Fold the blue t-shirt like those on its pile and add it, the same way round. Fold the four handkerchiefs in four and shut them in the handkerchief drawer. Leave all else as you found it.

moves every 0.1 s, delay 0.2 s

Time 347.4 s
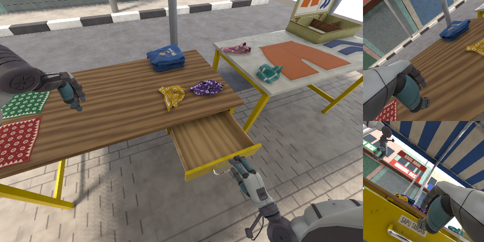C552 R561649310470550581482413547030t521533653i529583654m506583654e670575256 L401600354500600500530500405030t521467653i530417654m506417655e346574236 E488552

R495488546495497498500
R495488546494497497500
R495488546494496498500
R493487545493496497500 L502500500
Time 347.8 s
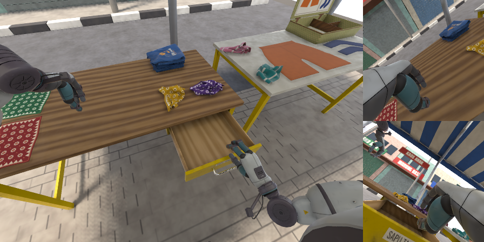C552 R559643326469556577478417552030t521533653i529583654m506583654e672566259 L401600354500600500530500405030t521467653i530417654m506417655e346574236 E488552

R488484542492495495500 L509502500500501500500
R483481539491493494500 L516503500
R482479537490492494500 L518504500499501500500
R481479537490492493500e498489513 L518504499499501500500
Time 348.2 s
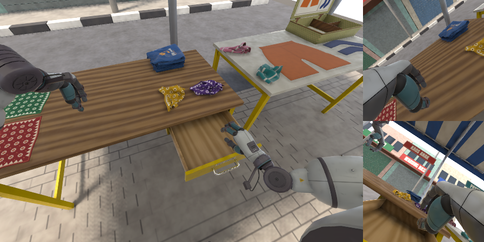C552 R555637344468566568470424558030t521533653i529583654m506583654e672560263 L404600355500600500529500404030t521467653i530417654m506417655e346575237 E488552

R481479537490492493500 L519504499500501500500
R481479537490492494500 L518503500500501500500
R482481533490493494500 L516503500500501500500
R483482530491493495500 L515502500500501500500
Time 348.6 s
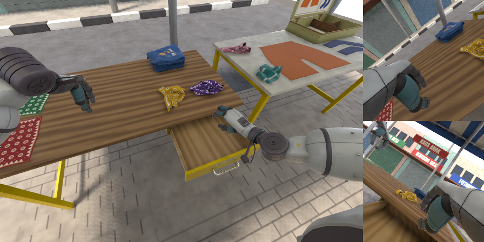C552 R547630359468578554456437564030t521533653i529583654m506583654e671556268 L411602354500600500528500404030t521467653i530417654m506417655e348578241 E488552

R484483528493493495500 L514503500
R486485526493494496500 L513503500500501499500
R486486525493495496500 L512503500
R486486525493495496500 L512502499500501500500
